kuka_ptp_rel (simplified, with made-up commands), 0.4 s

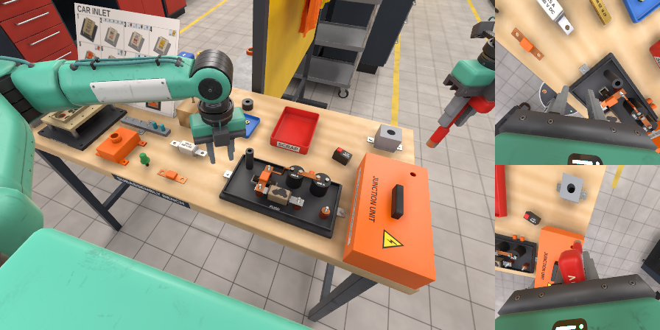R joints 113 42 -108 89 -74 88 -157, 642 -256 215, 0 -1 -100, 37 -93 1, 21. L joints 86 52 -84 123 89 -94 -75, 476 210 110, -1 1 -100, 55 -83 -1, 34. Torso joints 658. Base. Camera 129 25 544, 60 21 -77, 32 -95 0

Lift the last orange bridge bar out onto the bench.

R: PTP_REL {A1 0.21, A2 -0.03, A3 0.08, A4 0.04, A5 0.11, A6 0.21, A7 0.08}
R: GRIP(0.0)
L: PTP_REL {A1 0.32, A2 -13.46, A3 -1.58, A4 -6.28, A5 -0.94, A6 0.52, A7 -23.05}
SET_torso({t1 -2.1})
